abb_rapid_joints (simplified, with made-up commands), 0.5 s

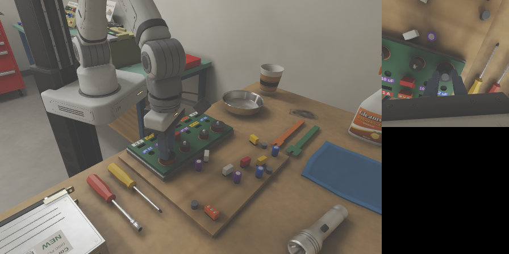R joints 33 31 97 0 51 -35, 523 -305 67, 0 0 -100, 2 -100 0, 25. Torso joints 500. Camera 743 -713 443, -30 77 -55, 92 38 2
MoveAbsJ [33.4,31.3,97.3,0.0,51.2,-34.7], v10, fine, tool0;
g_MoveTo 24.8;
Set_torso [499.8];

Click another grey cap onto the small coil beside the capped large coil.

MoveAbsJ [33.6,31.1,94.0,0.1,54.8,-35.9], v50, fine, tool0;
